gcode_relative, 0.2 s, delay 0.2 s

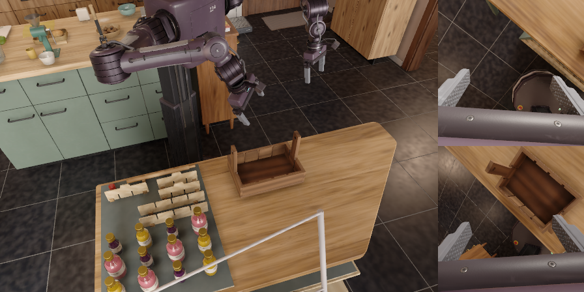R 471 -155 394, 15 43 -89, 16 -90 -40, 110. L 473 313 283, 17 -1 -99, -3 -100 0, 110. Base. Camera 947 -859 1070, -48 52 -71, 77 64 -5

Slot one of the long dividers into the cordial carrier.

T1 G91 G1 X-10.2 Y-46.3 Z-34.7 A-1.0 B7.9 C-20.8 S110.0
T2 G91 G1 X0.0 Y-0.3 Z0.1
